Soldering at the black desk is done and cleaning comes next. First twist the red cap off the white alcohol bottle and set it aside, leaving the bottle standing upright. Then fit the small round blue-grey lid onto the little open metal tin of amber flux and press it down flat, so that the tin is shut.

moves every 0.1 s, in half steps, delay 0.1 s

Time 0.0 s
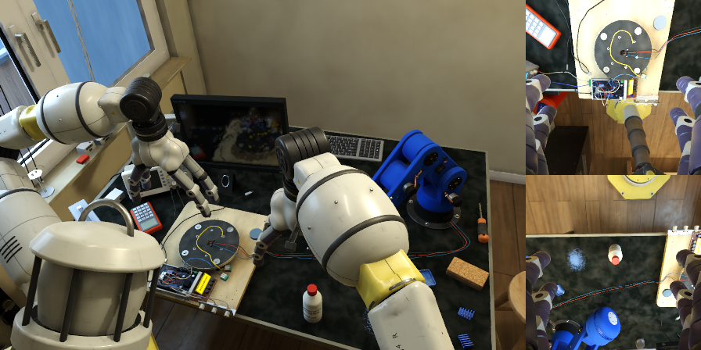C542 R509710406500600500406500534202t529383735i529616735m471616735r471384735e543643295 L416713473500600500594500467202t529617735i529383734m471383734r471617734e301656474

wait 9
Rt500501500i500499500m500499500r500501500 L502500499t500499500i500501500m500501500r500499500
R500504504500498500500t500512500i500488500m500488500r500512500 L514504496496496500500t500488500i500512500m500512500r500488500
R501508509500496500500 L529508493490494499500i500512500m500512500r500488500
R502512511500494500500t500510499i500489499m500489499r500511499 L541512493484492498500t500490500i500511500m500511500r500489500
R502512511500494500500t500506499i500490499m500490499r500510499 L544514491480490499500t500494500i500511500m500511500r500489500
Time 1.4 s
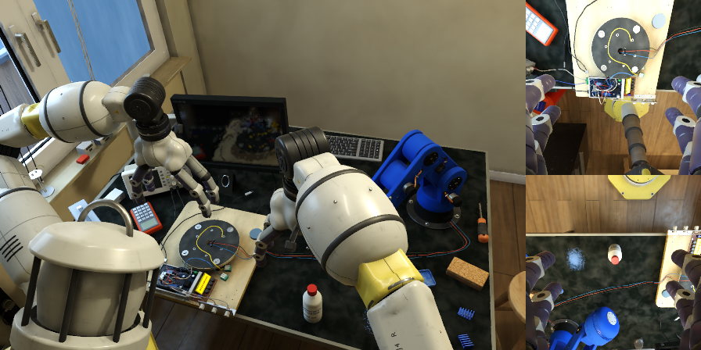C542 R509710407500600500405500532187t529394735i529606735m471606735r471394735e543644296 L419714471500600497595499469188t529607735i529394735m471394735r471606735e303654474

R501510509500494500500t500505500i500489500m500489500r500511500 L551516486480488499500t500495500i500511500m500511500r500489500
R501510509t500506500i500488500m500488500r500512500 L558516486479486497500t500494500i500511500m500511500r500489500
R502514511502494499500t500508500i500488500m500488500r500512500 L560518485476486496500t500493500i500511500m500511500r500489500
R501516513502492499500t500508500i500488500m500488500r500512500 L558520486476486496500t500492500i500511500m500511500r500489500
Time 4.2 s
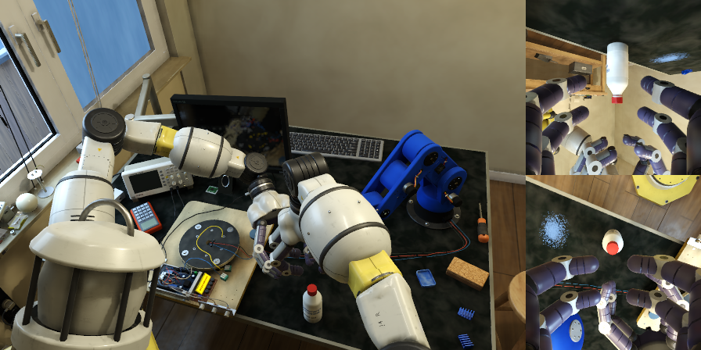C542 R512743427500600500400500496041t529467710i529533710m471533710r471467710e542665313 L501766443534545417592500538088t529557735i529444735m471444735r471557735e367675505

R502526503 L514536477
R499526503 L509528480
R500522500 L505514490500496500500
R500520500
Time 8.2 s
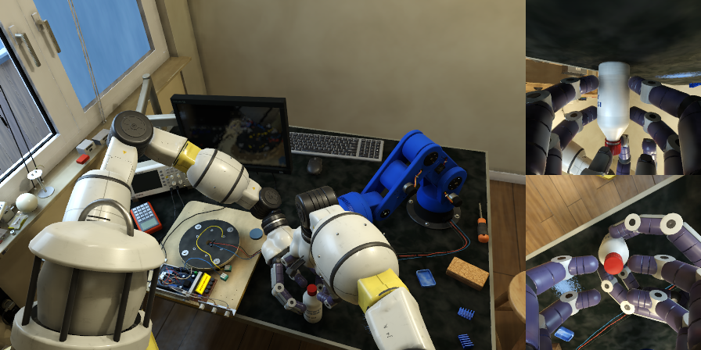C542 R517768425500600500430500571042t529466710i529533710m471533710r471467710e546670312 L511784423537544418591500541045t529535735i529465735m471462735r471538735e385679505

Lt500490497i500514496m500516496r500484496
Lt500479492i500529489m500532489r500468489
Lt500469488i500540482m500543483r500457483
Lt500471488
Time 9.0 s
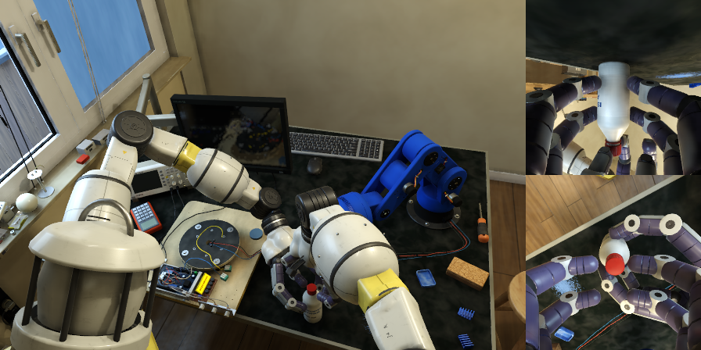C542 R517768425500600500430500571042t529466710i529533710m471533710r471467710e546670312 L511784423537544418591500541038t530533734i529469734m471465734r471536734e385679505

R499500503t500505500i500495500m500495500r500505500
hold
R498500504
Rt500503500i500495500m500495500r500505500
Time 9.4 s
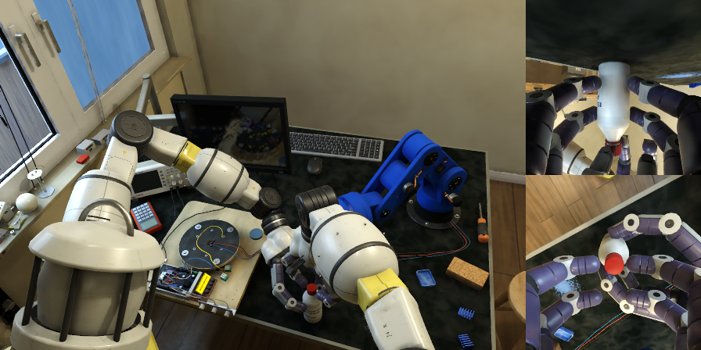C542 R517768425500600500430500571034t529470710i529530710m471530710r471470710e546670312 L511784423537544418591500541038t530533734i529469734m471465734r471536734e385679505

Ri500495500m500495500r500505500
Rt500502500
Rt500503500i500495500m500495500r500505500
Rt500504500i500501500m500495500r500505500
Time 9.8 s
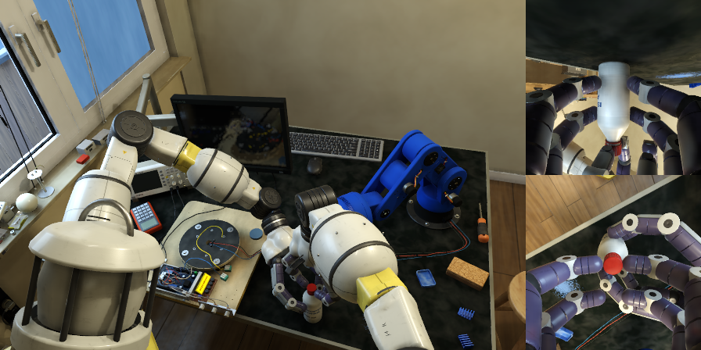C542 R517768426500600500430500571027t529473710i529525710m471525710r471475710e546670312 L511784423537544418591500541038t530533734i529469734m471465734r471536734e385679505

Rt500499500i500501500
Rm500495500r500505500
Rm500495500r500505500
hold
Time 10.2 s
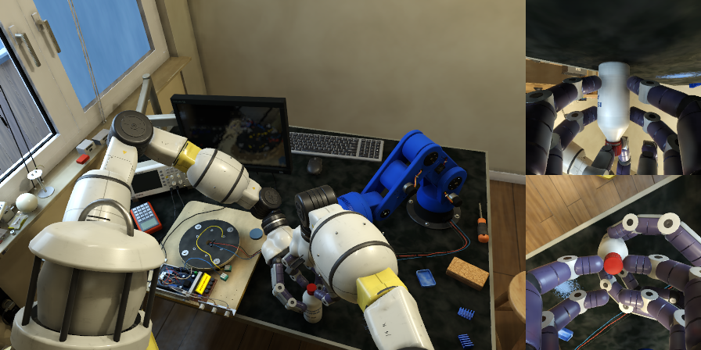C542 R517768426500600500430500571027t529473710i529526711m471520710r471480710e546670312 L511784423537544418591500541038t530532734i529469734m471465734r471536734e385679505

Rm500495500r500505500
Rm500495500r500505500
hold
Rm500495500r500505500
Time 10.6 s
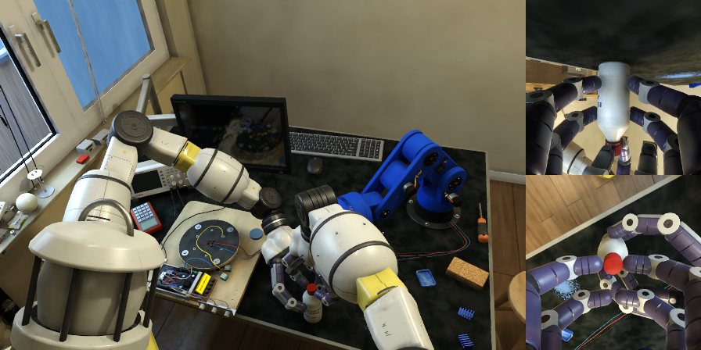C542 R517768426500600500430500571028t529473710i529526711m471514710r471486710e546670312 L511784423537544418591500541038t530532734i529469734m471465734r471536734e385679505

Rt500507498i500493497m500495497r500505497
Rt500514495i500483492m500486491r500514491
Rt500519491i500474486m500477484r500523484
Rt500518491i500474486m500477485r500523485
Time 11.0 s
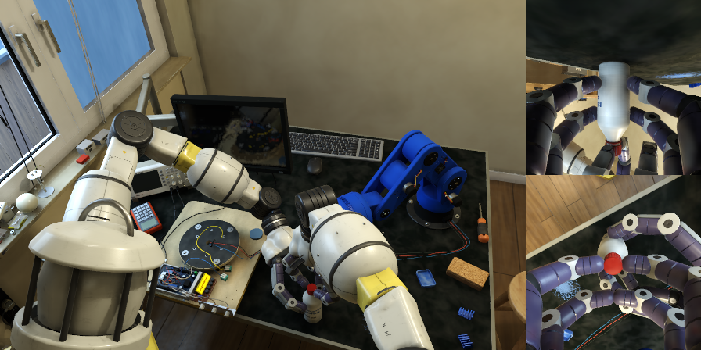C542 R517768426500600500430500571022t529476710i529524710m471510709r471490709e546670312 L511784423537544418591500541038t530532734i529469734m471465734r471536734e385679505

Ri500473485m500476485r500524485
Rt500517491
hold
hold
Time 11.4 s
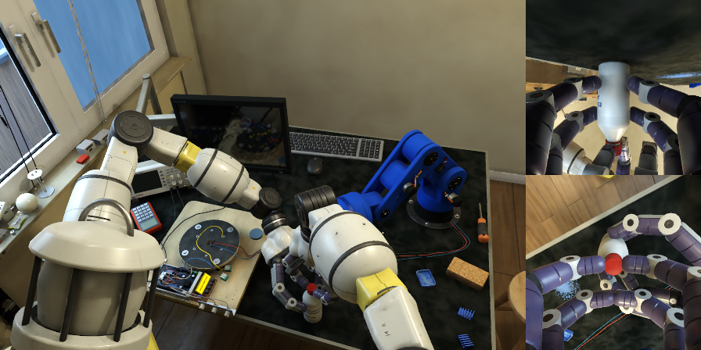C542 R517768426500600500430500571020t529478710i529523710m471510709r471490709e546670312 L511784423537544418591500541038t530532734i529469734m471465734r471536734e385679505

R499500503501492502500
R498500504501484502500
R496500505500476500500
R493498504500472500500 L500500500
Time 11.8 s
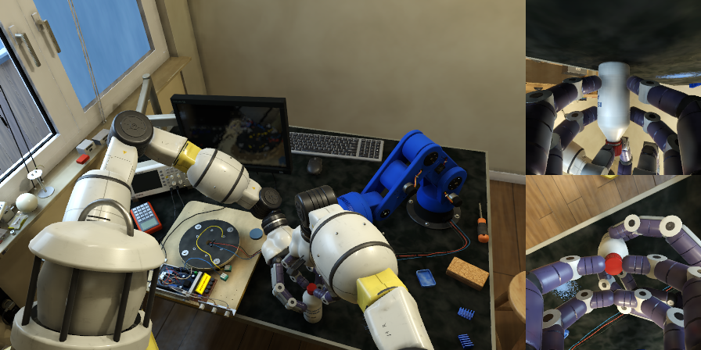C542 R517768426500600500425500567020t529478710i529523710m471510709r471490709e546671313 L511784423537544418591500541038t530532734i529469734m471465734r471536734e385679505

R492498505500470500500
R493498504500470500500
R495498503500474500500
R497500502500480500500
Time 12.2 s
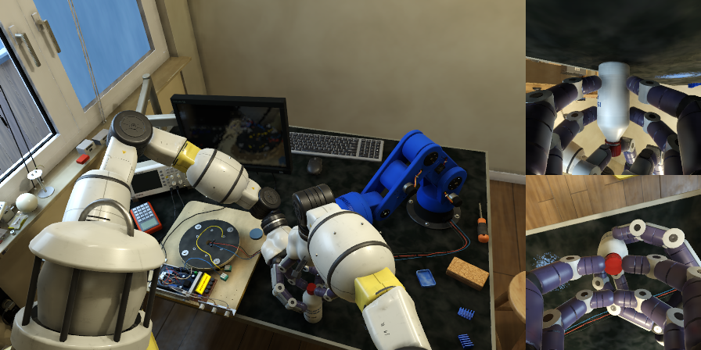C542 R515768427500600500413500550020t530478710i529523710m471510709r471490709e546672314 L511784423537544418591500542037t530532734i529469734m471465734r471536734e384679506

R498500501500488500500
hold
hold
hold
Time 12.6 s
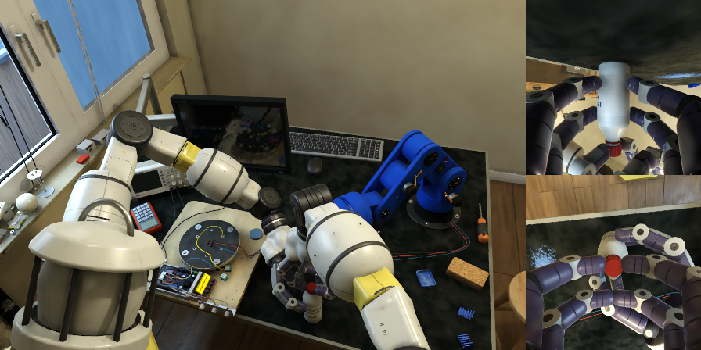C542 R515768427500600500409500541019t530478710i529523709m471510709r471490709e546673314 L511784423537544418591501542037t530532734i529469734m471465734r471536734e384679506

R499500503501490502500
R497500502501480502500
R495500503500472500500
R492500503500466500500
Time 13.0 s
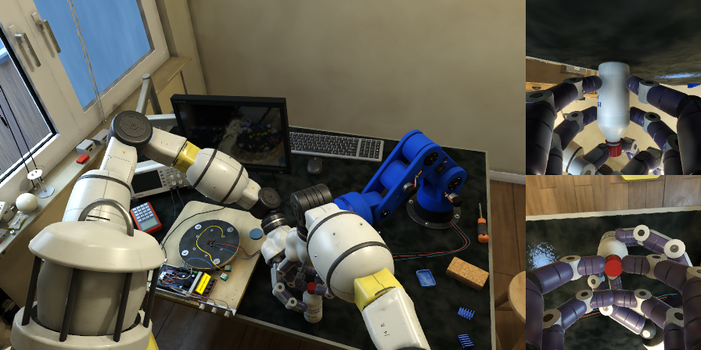C542 R514768427500600500407500536019t530478710i529523709m471510709r471490709e546673314 L511784423537544418591501542037t530531734i529469734m471465734r471536734e384679506

R492500503500468500500
R495500503500474500500
R497500502498486501500
hold
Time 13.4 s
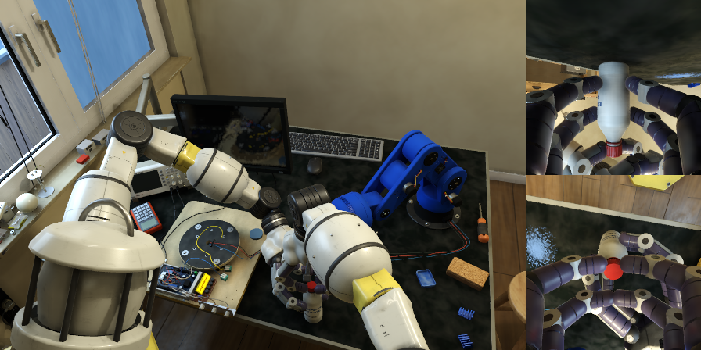C542 R513768428500600501401500515016t530480709i529521709m471510709r471490709e546675315 L511784424537543418591501542035t530531734i529470733m471466734r471537734e384679506

hold
R500500500500500500500
hold
Ri500476487
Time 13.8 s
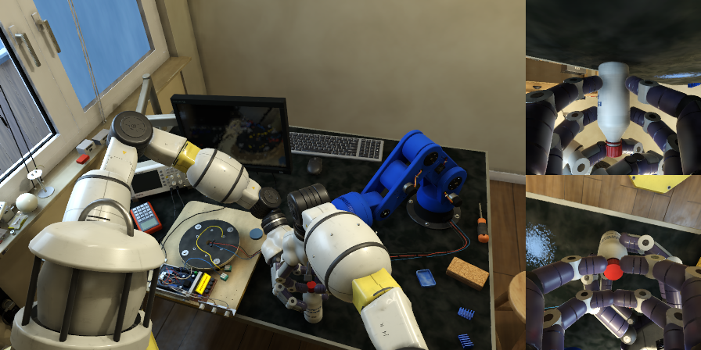C542 R513768428500600500401500513016t530480709i529521709m471510709r471490709e546675315 L511784424537543418591501542035t530531734i529470733m471465734r471536734e384679506

hold
Rt500513493i500479489m500479488r500521488
Rt500505497i500491496m500491495r500509495
Rt500499500i500500501m500501500r500499500
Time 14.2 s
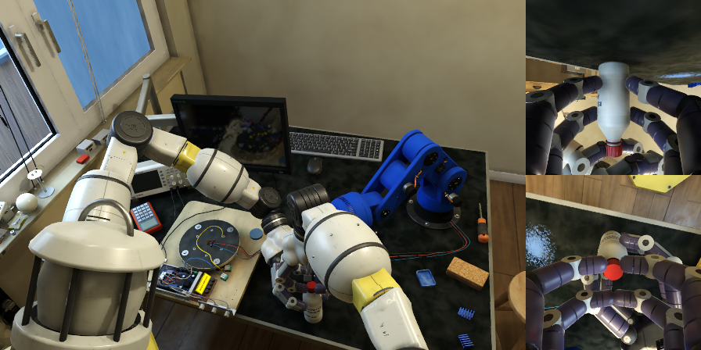C542 R513768428500600500401500513016t530480709i529521709m471510709r471490709e546675315 L511784424537543418591501541035t530531734i529470733m471465734r471536734e384679506

Rt500497500i500502500m500504500r500496500
Rt500496500i500504500m500506500r500494500
Rt500487502i500514499m500520500r500480500 L500502496502502499500
Rt500485503i500515500m500519501r500481501
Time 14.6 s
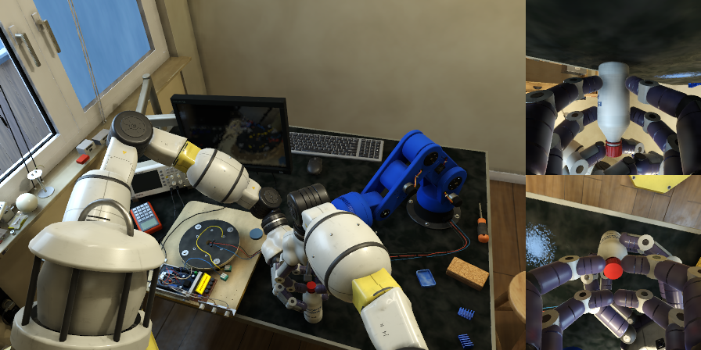C542 R513768428500600500401500513022t530476709i529524710m471513709r471487709e546675315 L511784424537543418591501541035t530531734i529470733m471465734r471536734e384679506

Rt500492501i500510501
Rt500501499i500499501
Rt500505499i500495501
hold
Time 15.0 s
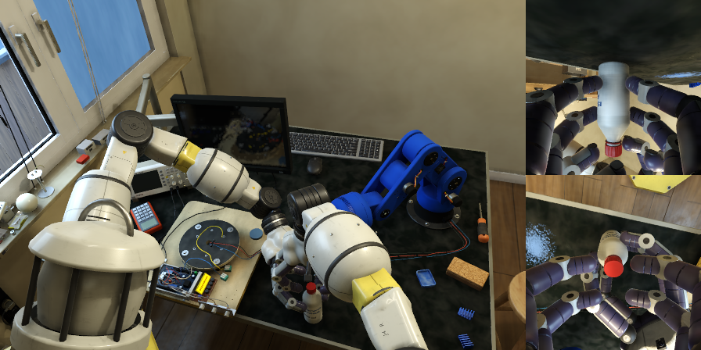C542 R513768428500600500401500513046t530465711i529537710m471532710r471468710e546675315 L511784423537544418591500541035t530531734i529471733m471465734r471536734e385679505

hold
L500504500
hold
L500506500
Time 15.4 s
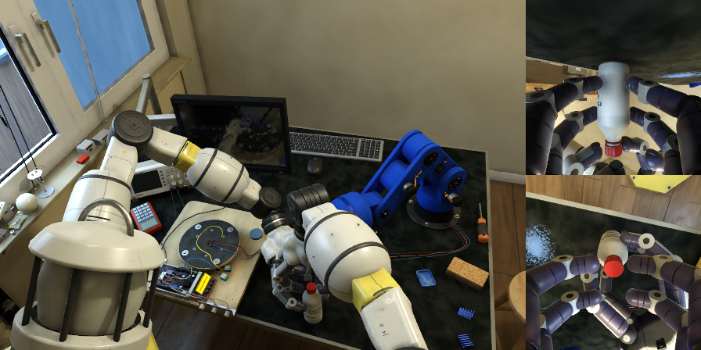C542 R513768428500600500401500513038t530468711i529532711m471532710r471468710e546675315 L511784423536544418591500541035t530531734i529471733m471465734r471536734e385679505

L500508500
hold
hold
R503500501500508500500 L502508499
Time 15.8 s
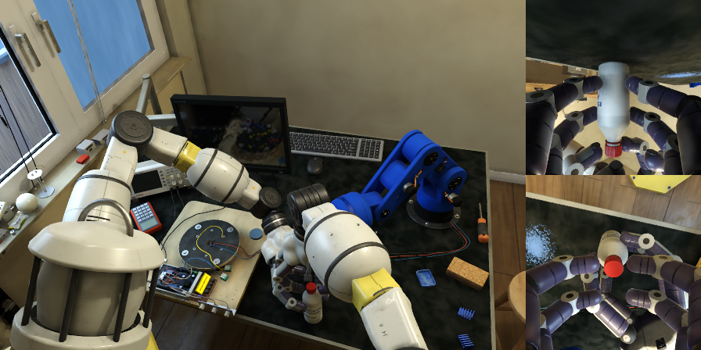C542 R513768428500600500401500513038t530468711i529532711m471532710r471468710e546675315 L511784423536544418591500541035t530531733i529471733m471465734r471536734e385679505

R506500501500518500500 L502510499501500502500
R509498499500528500500 L502510499503500501500
R511500498500534500500 L501510497503500501500
R509500496500536500500 L501512497504500502500
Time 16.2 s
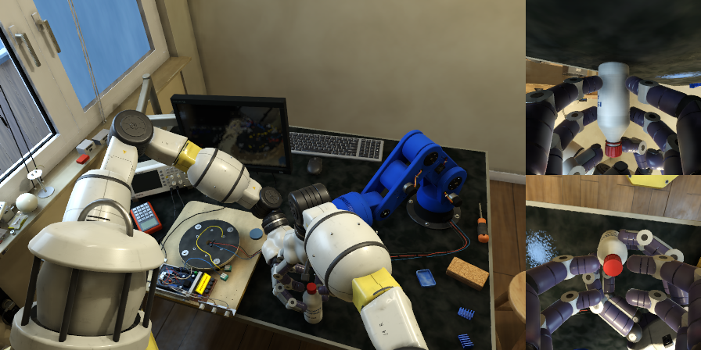C542 R514768428500600500403500525038t530468711i529532711m471532710r471468710e546674315 L511784423536545418591500540035t530531733i529470733m471465734r471536734e385678505

R509500496500534500500 L502512499504500502500
R510498493500536500500 L502514499
R508500495501534502500 L502514499501500502500
R507502496501530502500 L502514499501500502500
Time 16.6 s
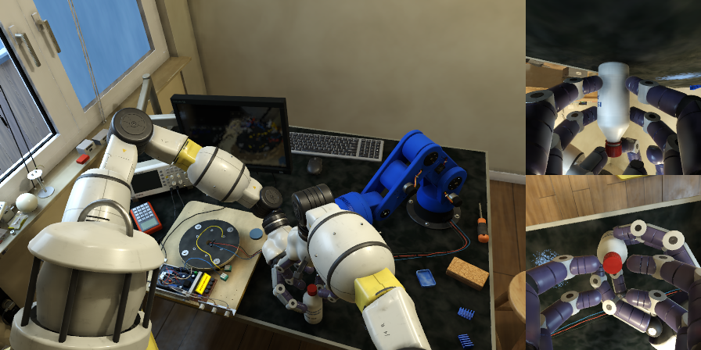C542 R516767426500600500414500551038t530468711i529532711m471532710r471468710e546672313 L511784423536547420591500540035t530531733i529470733m471465734r471536734e386676504

R507500496500522500500
R503500498500512500500
L500514500500500500500
hold
